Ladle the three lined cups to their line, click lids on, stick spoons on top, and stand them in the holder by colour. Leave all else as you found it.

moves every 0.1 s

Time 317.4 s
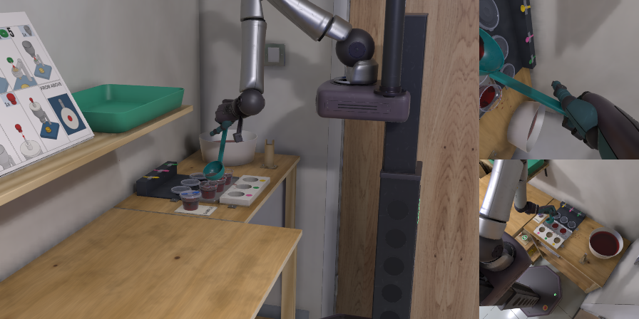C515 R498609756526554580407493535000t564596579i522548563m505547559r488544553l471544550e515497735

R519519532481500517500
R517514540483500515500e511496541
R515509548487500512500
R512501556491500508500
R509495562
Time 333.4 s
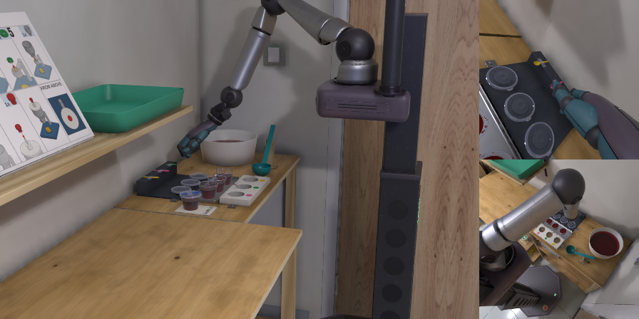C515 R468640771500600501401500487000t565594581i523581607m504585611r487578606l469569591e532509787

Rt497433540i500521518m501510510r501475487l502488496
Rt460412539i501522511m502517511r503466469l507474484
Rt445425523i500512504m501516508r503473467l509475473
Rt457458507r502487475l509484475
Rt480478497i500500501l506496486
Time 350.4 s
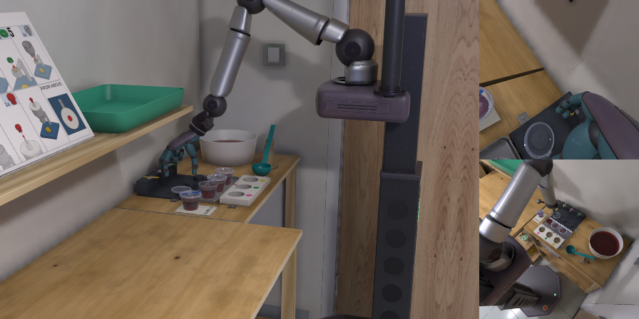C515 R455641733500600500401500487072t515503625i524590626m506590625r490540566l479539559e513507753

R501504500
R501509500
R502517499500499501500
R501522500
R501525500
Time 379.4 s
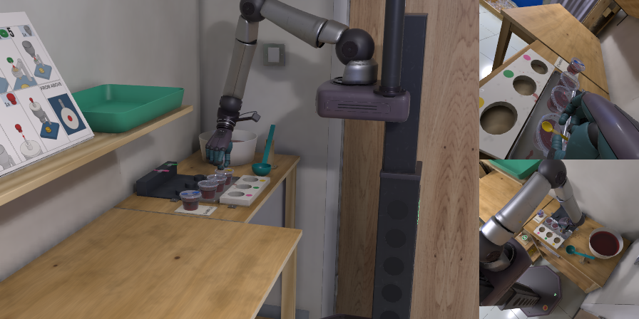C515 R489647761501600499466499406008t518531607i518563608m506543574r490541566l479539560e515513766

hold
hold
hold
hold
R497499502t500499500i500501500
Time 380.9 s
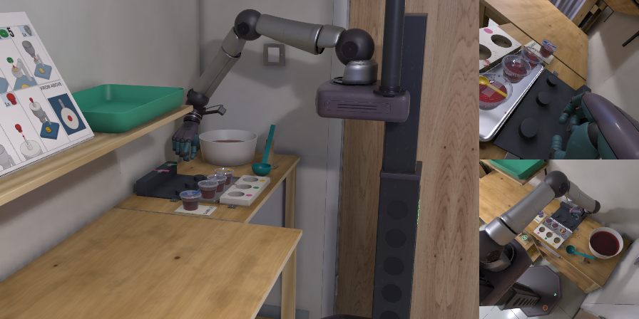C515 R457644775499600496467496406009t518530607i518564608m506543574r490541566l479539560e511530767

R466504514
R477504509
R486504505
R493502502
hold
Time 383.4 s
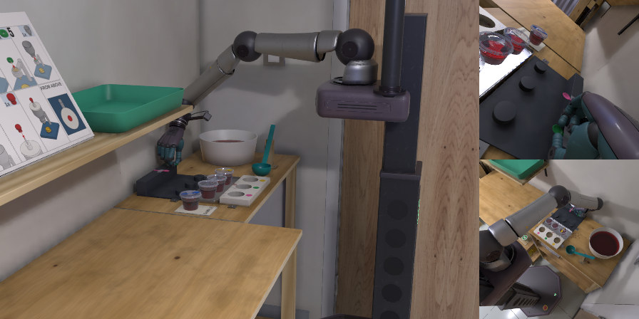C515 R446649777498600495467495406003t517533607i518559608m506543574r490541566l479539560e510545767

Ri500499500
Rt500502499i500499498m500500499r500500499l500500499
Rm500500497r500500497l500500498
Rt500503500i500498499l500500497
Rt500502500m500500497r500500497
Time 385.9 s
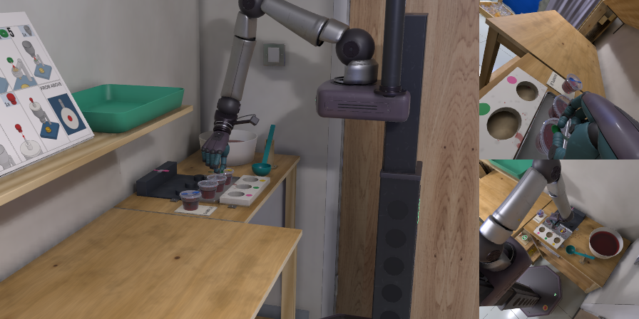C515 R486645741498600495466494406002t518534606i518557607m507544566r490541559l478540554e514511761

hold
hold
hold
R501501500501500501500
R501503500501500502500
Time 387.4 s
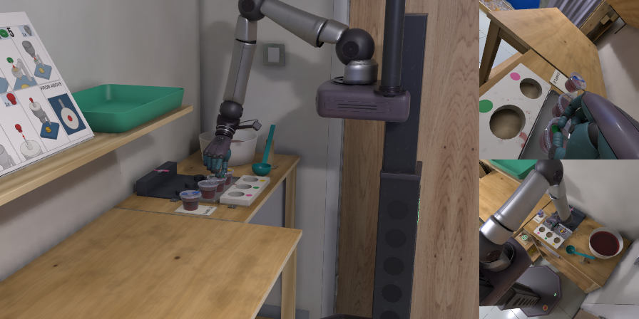C515 R487649740495600496466494406002t518534606i518557607m507544566r490541559l478540554e514513763

Rt500498500i500502500
Rt500495500i499504500
Rt500496500i499506500
Rt500499500m500499504r500500502l500499502
Rm500499505r500500503l501498503
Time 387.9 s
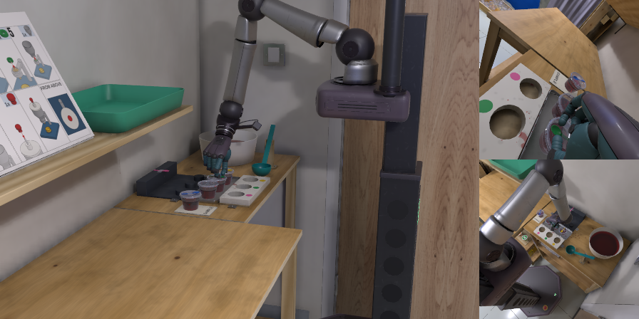C515 R487649740495600496466494406008t518530606i518562608m507544567r490541560l478540554e514513763

Rm500500506r499500504
R499499501501500500500m500500504l501499502
R497498501502500500500r500500502l500500502
R494498502503500500500m500500502r500500502
R492499503504500499500
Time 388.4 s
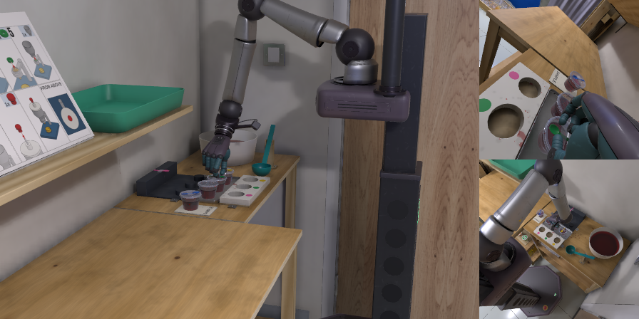C515 R486648741495600498466496406007t518531606i518563608m507543573r490541564l479538558e514512762

R492501503l500501501
R494503503t500500501r500499501
R497504502
hold
R500499500
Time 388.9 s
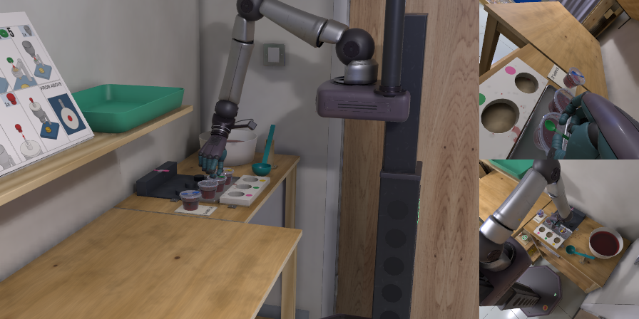C515 R483649742496600500466499406007t518531606i518563607m507544574r490540566l478539559e513513760

R500495500
R500490500t500499500
R501487500
R502488500
R502492500
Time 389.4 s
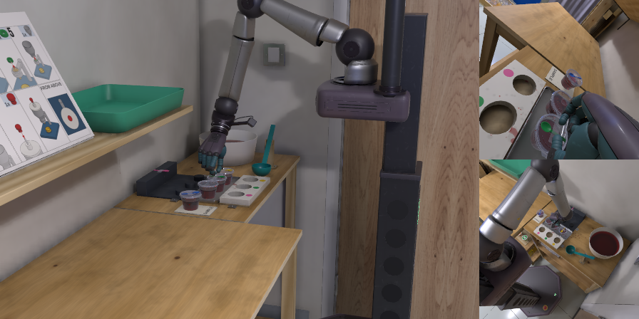C515 R483646742496600500466499406008t518531606i518563608m507544574r490540566l478539559e513510759

hold
hold
hold
R497499502t500499500i500501500
R493499504
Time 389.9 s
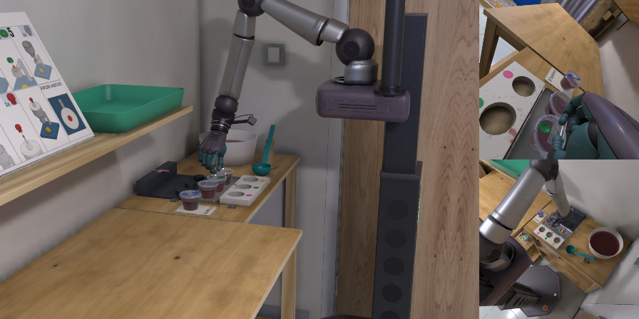C515 R483645742496600500466499406008t518530606i518563608m507544574r490540566l478539559e514509758

R485498508i500501500
R477498512499500500500
R466497516498500499500
R458497520
R451497523498499499500
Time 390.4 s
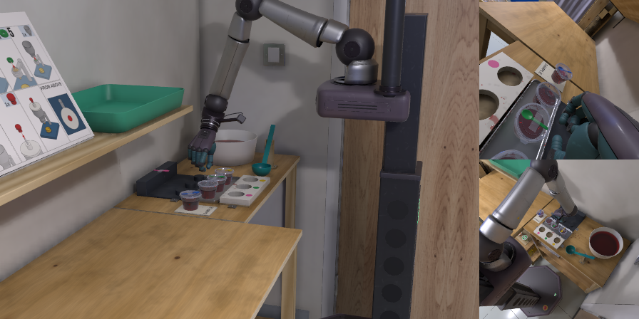C515 R473644746497600499466498406009t518530606i518564608m507544574r490540566l478539559e511513757

R448497525498499499500e491529501
R448497525
R450498524498500499500
R454500522
R459502518499500500500
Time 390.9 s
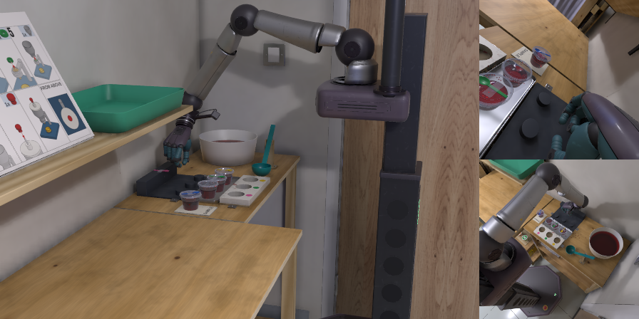C515 R452644756499600496466496406009t518530606i518564608m507544574r490540566l478539559e508526757

R467504514
R475504510
R483504506
R489503504
hold
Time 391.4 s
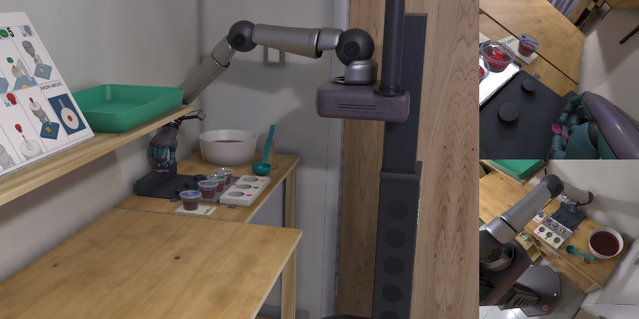C515 R442646760499600496467495406009t518530606i518564608m507544574r490540566l478539559e506537758

hold
R500499501
hold
hold
hold
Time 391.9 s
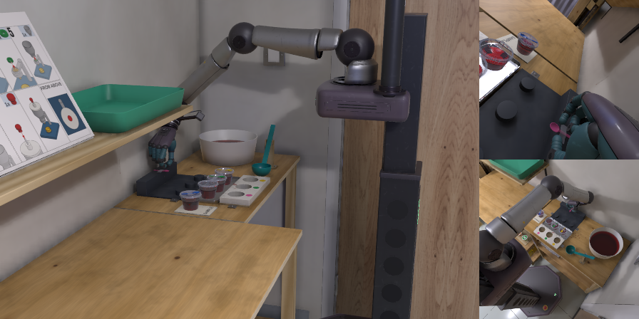C515 R441646760498600496467495406009t518530606i518564608m507544574r490540566l478539559e506538758

R500500496499500500500
R499502493
R498506491499501500500
R499510493
R500510496
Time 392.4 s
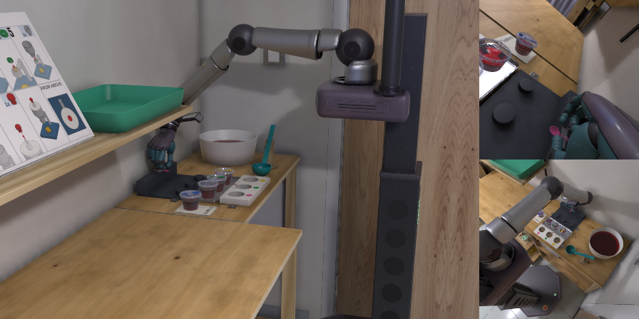C515 R440647758499600495466495406009t518530606i518564608m507544574r490540566l478539559e506540757

R501507498
R501503500
R501501500
hold
hold
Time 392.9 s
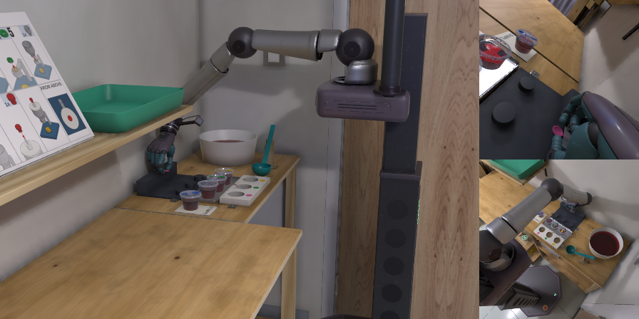C515 R440650757498600495466495406009t518530606i518564608m507544574r490540566l478539559e506542757

Rt500505500i501495500
hold
hold
Rt500498500i500495500
Ri500495500
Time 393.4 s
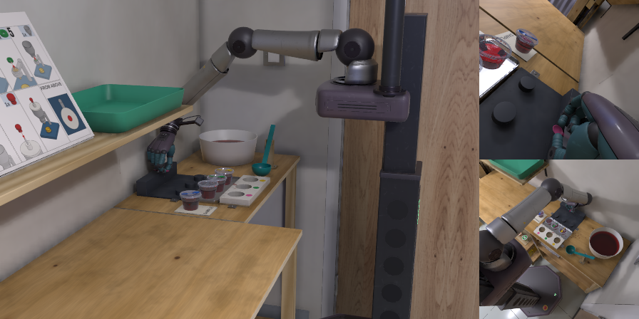C515 R440649758498600495466495406004t518533607i519559608m507544574r490540566l478539559e506542757

Rt500498500i499500500
Rt500503499i500499499m500500499r500500499l500500499
Rm500500497r500500497l500500497
Ri500498499
Rt500503499i500497499m500500497r500500497
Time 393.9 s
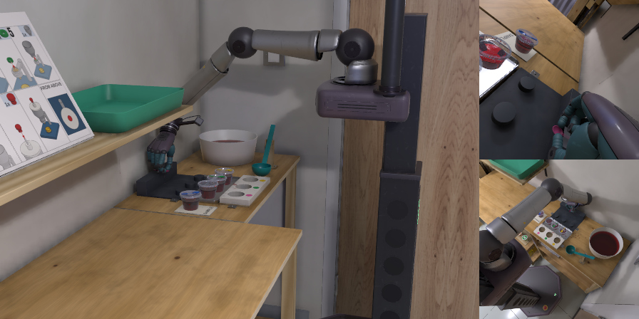C515 R440649758498600495466495406003t517533606i518558608m507544572r490540563l478539557e506542757

R501498500m500500497r500500497l501501498
R501495500m500500497l501501498
R503491499i501496499m500500497r500501498
R508488495t501503499m500500497l500500499
R515486489r500501499
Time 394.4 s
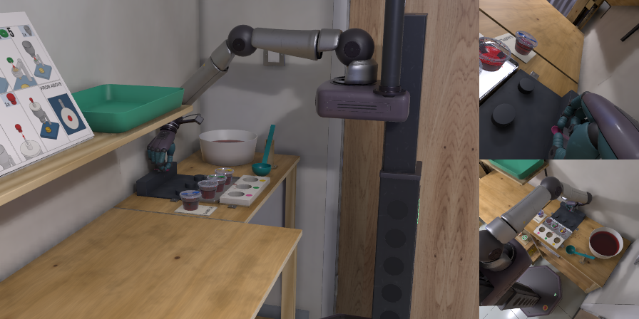C515 R440648757498600495466495406002t517534606i519556608m507544568r490541560l479540555e506539757

R526489479e503463495
R536493470e504459493
R544496463
R548497460
R550498460
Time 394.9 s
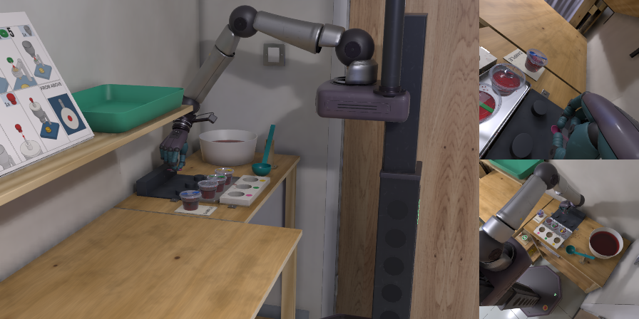C515 R452645748498600495466494406001t518534606i519556608m507544566r490541560l478540554e507524754

R551498460
R551498460500500500500
R550498460
R546499463e507482501
R540501468
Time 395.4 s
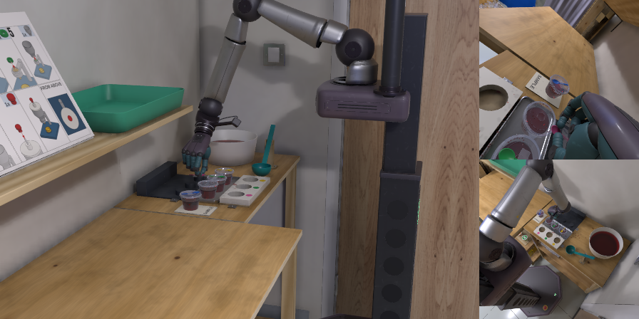C515 R473644730498600495465495406001t518534606i519556608m507544566r490541560l478540554e510512752

R529502477
R519503486
R509502494
hold
hold
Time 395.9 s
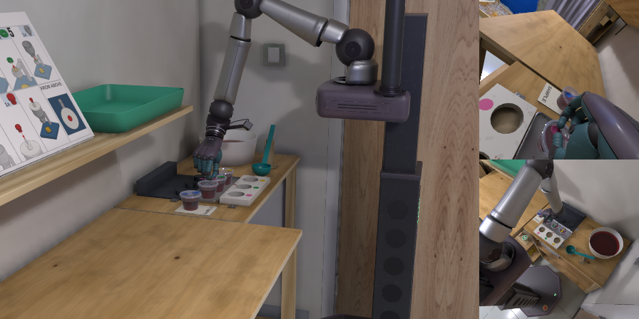C515 R480646724498600495466495406001t518534606i519556608m507544566r490541560l478540554e511511753

R501500500
hold
hold
hold
R501501501500500501500
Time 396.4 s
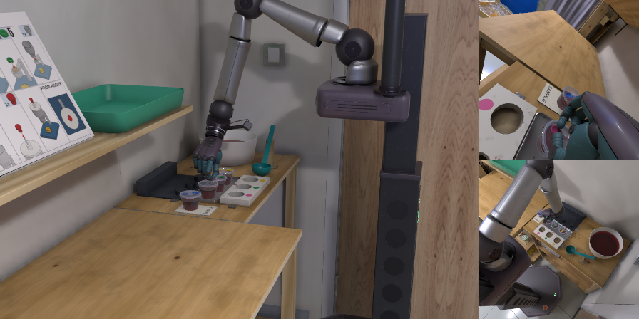C515 R480646724498600495466495406001t518534606i519556608m507544566r490541560l478540554e511511752

R501503501501500503500
R501505500501500504500
R501506500501500504500
R501506500
hold
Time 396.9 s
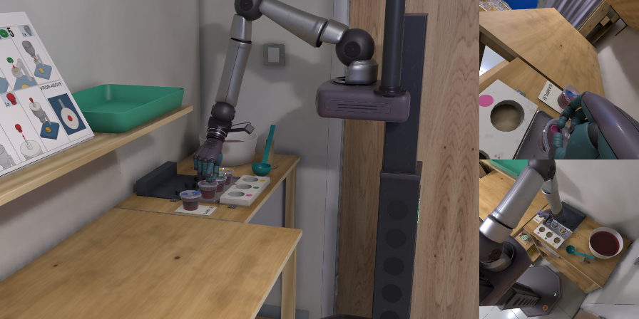C515 R480648724494600496466494406001t518534606i519556608m507544566r490541560l478540554e511512755

R501503500
hold
hold
hold
Rt500502499
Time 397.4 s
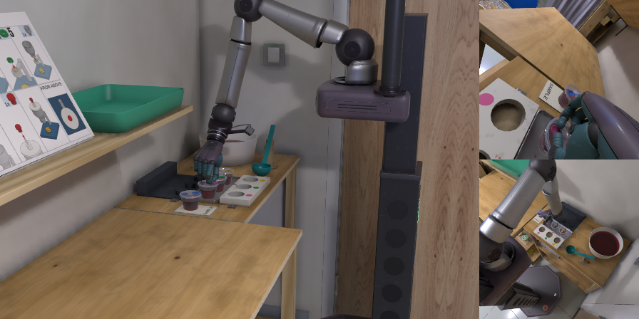C515 R480649724494600496466494406001t518534606i519556608m507544566r490541560l478540554e511513755

Rt500501500i500499500
Rt500499500i500501500
Rt500496500i500504500
Rt500495500i500505500
Rt500498500i499506500m500500502r500500502l500500502
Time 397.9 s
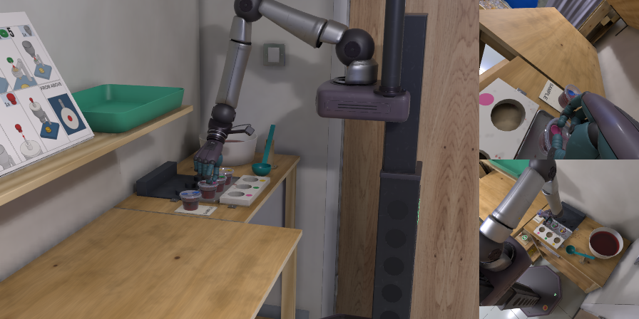C515 R480649724494600496466494406006t518531606i519559608m507544566r490541560l478540554e511513755

Rm500500505
Rm500500506
R500499501m499500505r500500502l500500502
R499498502501500500500
R496498503503500499500m500500502r500500502
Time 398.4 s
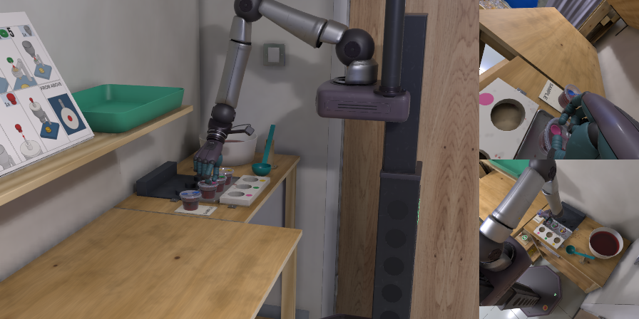C515 R480648724494600496466494406008t518531606i518563608m506544573r490541563l478540557e511513755

R493498504m500500501r500500502l500500502
R491500504503500499500
R493502504r500500502l501500501
R496504503r500499501l501499501
R499504502r500499501
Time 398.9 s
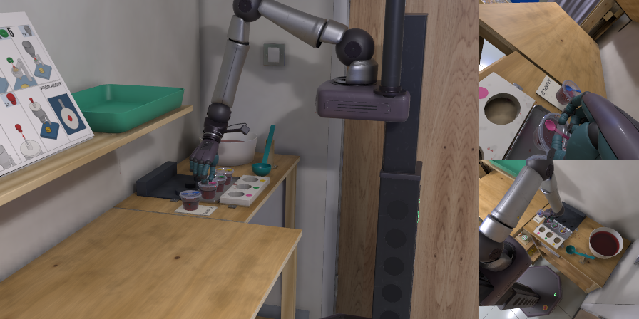C515 R477649725495600499466498406008t518531606i518563608m506544574r490541565l479540559e510513752

R500501501
R501497501
R501492501t499500500
R501488500i499500500
R501487500
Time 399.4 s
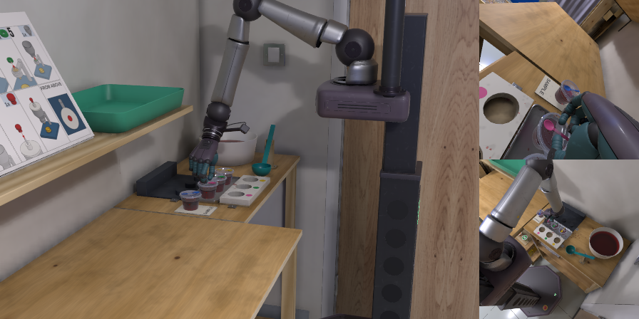C515 R477648726495600500466498406008t518531606i518563608m506544574r490540566l479539560e510512751

R501490500
hold
hold
hold
hold
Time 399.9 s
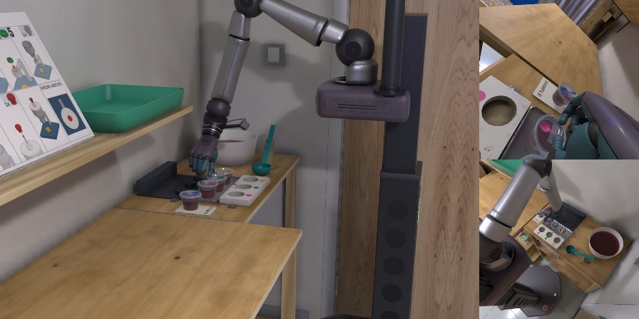C515 R477645726495600500466498406008t517531606i518563608m506544574r490540566l479539560e511510751

R502499500500502500500
R502498500500505500500
R501497500500511500500
R501496501500516499500
R501495501500521499500e508494516
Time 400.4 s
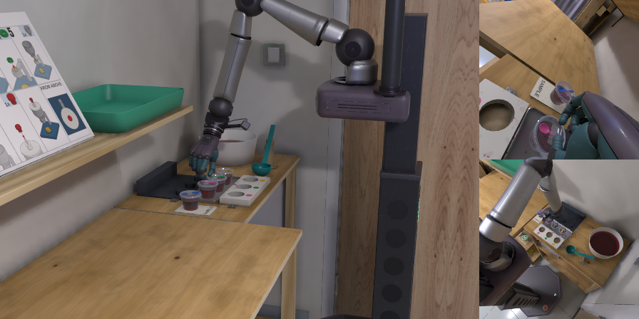C515 R477645726495600500457498410008t517531606i518563608m506544574r490540566l479539560e512509752

R501494500500523499500
R502493501500525499500
R502493500499526499500
R502494500499527499500
R502494500499527499500
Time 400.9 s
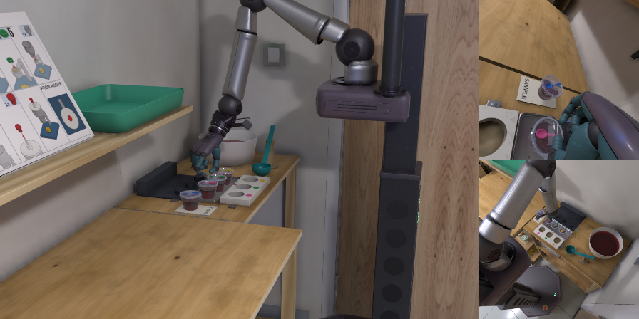C515 R477642726497600500430498429008t517531606i518563608m506544574r490540566l479539560e515506756

R501494500500527499500
R502493501500527499500
R501493501500527499500
R501493501500526499500
R501494501500525499500
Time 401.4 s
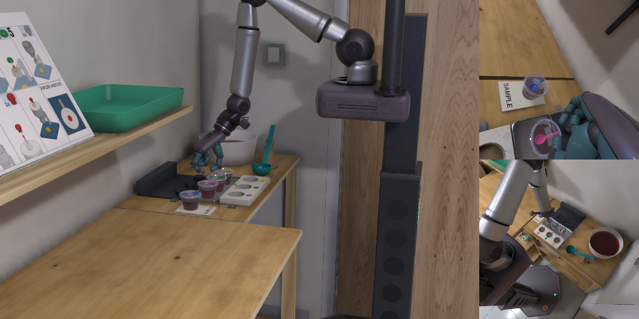C515 R477640725499600500409500459008t517531606i518563608m506544574r490540566l479539560e514501744

R501495501500522499500
R501495501500518500500
R502496501500513500500
R502498501
hold
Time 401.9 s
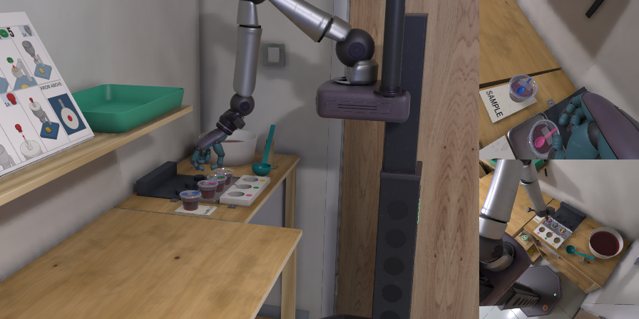C515 R477638726500600500402500482008t517531606i518563608m506544574r490540566l479539560e513499735

hold
hold
hold
Rt501499501i500501502m500500501
Rt501494509i499509511m499501512
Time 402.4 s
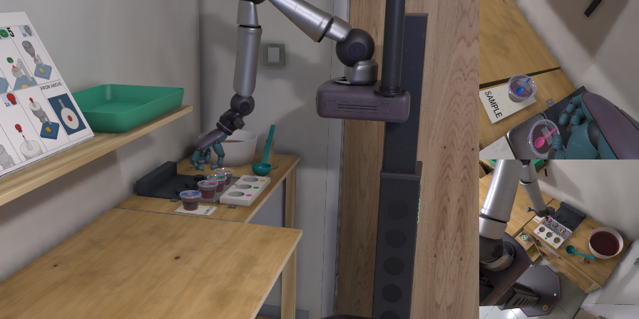C515 R477639726500600500402500482008t517531606i518564608m506543574r490540566l479539560e513499734

Rt501478517i501524517m499513534
Rt498465516i504536514m498544548
Rt499469509i504530505m500558538
Rt498478501i505517499m501544517
Rt498489498i504506498m502526501
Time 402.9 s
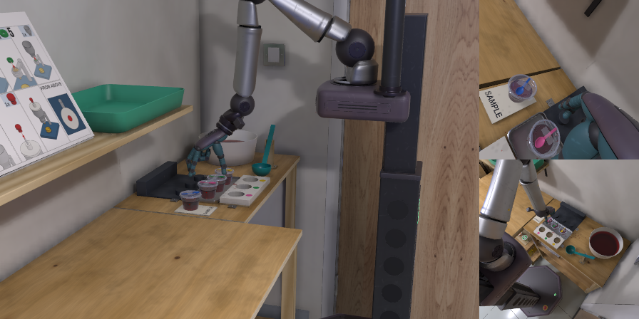C515 R477639726500600501402500482091t517493624i521602626m505596626r490540566l479539560e513499734

Rm501511500
Rm501506500
Rt500499500m500502500
hold
hold
